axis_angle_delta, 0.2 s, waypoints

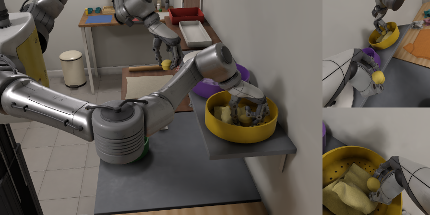R 773 -210 376, 0 0 -100, 100 -9 0, 39, tips 14 23 134, 26 79 136, 7 78 135, -11 43 70. L 566 70 447, 0 0 -100, -86 50 0, 32, tips 14 -25 134, 26 -73 135, 7 -73 135, -11 -44 66. Base. Camera 464 -963 919, 6 84 -54, 100 -9 -3

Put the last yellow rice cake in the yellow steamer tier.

right position: 0.0 0.0 0.0; gripper: 5.4; thumb: -0.1 -0.6 0.0; index: -0.1 0.7 0.0; middle: 0.0 0.8 0.0; ring: 0.0 0.0 0.0
left position: 0.0 0.0 0.0; gripper: 1.7; thumb: 0.0 -0.3 -0.1; index: 0.0 0.2 0.0; middle: 0.0 0.2 0.0; ring: 0.0 0.0 0.0
base: 0.0 0.0 0.0
